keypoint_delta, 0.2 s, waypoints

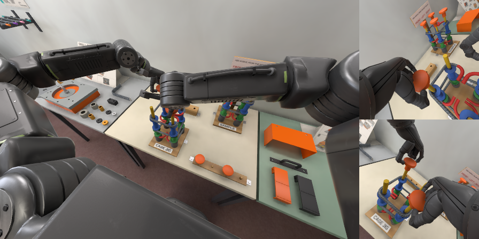R -31 339 323, -19 98 5, 25 0 97, 29, tips 13 11 91, 13 68 92, 6 38 54, -8 36 48, -18 35 44. L -83 340 454, 9 99 -9, -71 0 -71, 30, tips 13 -11 92, 13 -68 93, 6 -37 54, -8 -35 48, -18 -34 44. Base. Camera 642, 0 78 63, 100 0 0

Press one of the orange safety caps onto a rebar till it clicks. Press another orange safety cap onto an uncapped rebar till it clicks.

R502527500503499515494499485t500505499i500494499m500500500r500499501l501499501 L501526501510500510489501491t501496499i501503500m500500501r500501501l501500501 B500500500
